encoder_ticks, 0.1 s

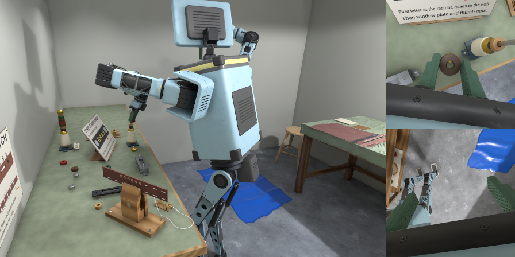R joints 20 131 20 96 135 -105 18, 326 -427 542, 0 0 -100, 0 -100 0, 110. L joints 120 30 -110 116 71 -81 -71, 473 136 213, 40 15 -91, 35 -94 -1, 33. Torso joints 483. Base. Camera -532 1085 625, 50 -80 -33, -84 -54 2
2276,3534,2276,3143,3582,854,2256,110,3408,2390,797,3373,2853,1127,1246,33,483,0,0,2048

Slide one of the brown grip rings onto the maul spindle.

2277,3534,2276,3143,3582,853,2256,110,3423,2365,825,3326,2880,1160,1111,20,483,0,0,2048
